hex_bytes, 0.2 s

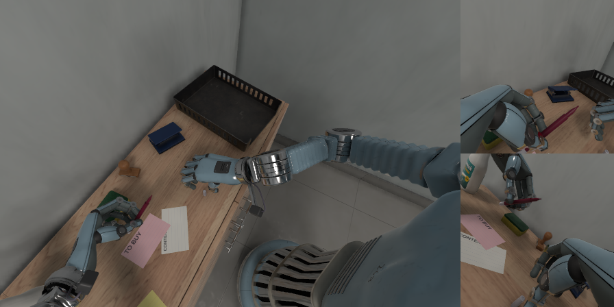R -42 576 224, 0 100 0, -97 0 25, 48, tips 16 57 127, 25 121 127, 6 122 127, -11 122 122, -27 125 106. L -202 525 119, 67 69 27, 51 -17 -84, 5, tips 16 -76 126, 25 -98 127, 6 -97 127, -11 -97 122, -28 -97 106. Camera 1448, 5 86 51, 100 -6 0

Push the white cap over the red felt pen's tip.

80580585E800800800AAA7FF84C7FA8007B88007FF7C58008007C38007FF7C28007FF801800800800800FF1800800800800800800800800800800800800800800800
